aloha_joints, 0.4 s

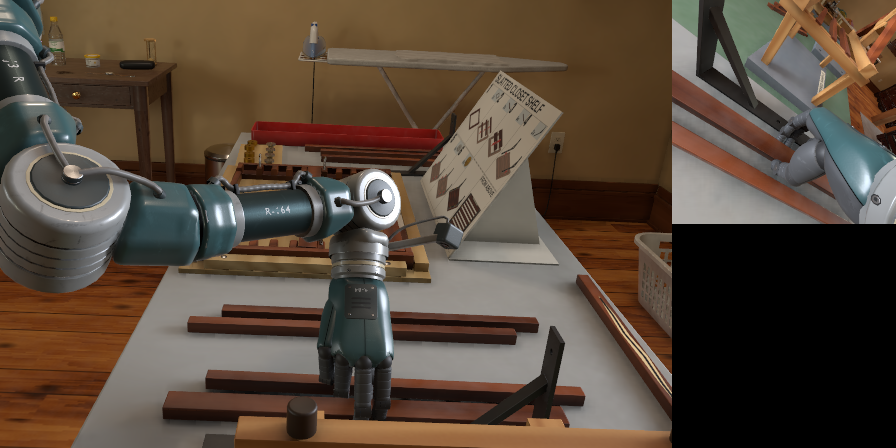R joints 18 58 -30 93 29 -107 126, 420 -473 18, 0 -1 -100, -35 -94 1, 24, tips 15 27 124, 24 67 125, 6 67 125, -10 40 61, -21 40 55. Torso joints 735. Base. Camera 166 -991 464, 34 86 -38, 93 -35 5
[0.309, 1.009, -0.520, 1.626, 0.504, -1.862, 2.195, 0.25, 0.015, 0.027, 0.124, 0.024, 0.067, 0.125, 0.006, 0.067, 0.125, -0.010, 0.040, 0.061, -0.021, 0.040, 0.055, 0.735, 0.000, 0.000, 0.000]

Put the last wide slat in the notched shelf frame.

[0.397, 1.041, -0.518, 1.760, 0.522, -1.957, 2.079, 0.11, 0.016, 0.040, 0.121, 0.023, 0.060, 0.123, 0.006, 0.060, 0.123, -0.010, 0.041, 0.057, -0.021, 0.040, 0.052, 0.735, 0.000, 0.000, 0.000]
